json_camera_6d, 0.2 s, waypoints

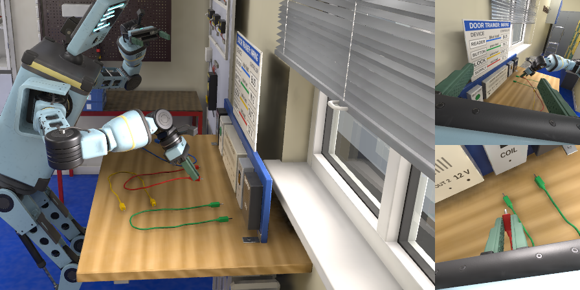R -73 96 1633, 53 81 25, -7 33 -94, 13. L -249 -415 2021, 57 37 -74, -82 30 -48, 110. Base. Camera 764, 4 -94 -35
{"right": {"position": [-0.073, 0.096, 1.633], "rotation": [0.843, -0.483, -0.236, -0.073, 0.332, -0.940], "gripper": 0.013}, "left": {"position": [-0.249, -0.415, 2.021], "rotation": [-0.045, -0.879, -0.475, -0.822, 0.303, -0.482], "gripper": 0.110}, "base": [0.000, 0.000, 0.000]}

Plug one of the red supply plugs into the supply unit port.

{"right": {"position": [-0.055, 0.131, 1.545], "rotation": [0.841, -0.516, -0.164, 0.025, 0.340, -0.940], "gripper": 0.000}, "left": {"position": [-0.249, -0.415, 2.021], "rotation": [-0.045, -0.879, -0.475, -0.822, 0.303, -0.482], "gripper": 0.110}, "base": [0.000, 0.000, 0.000]}
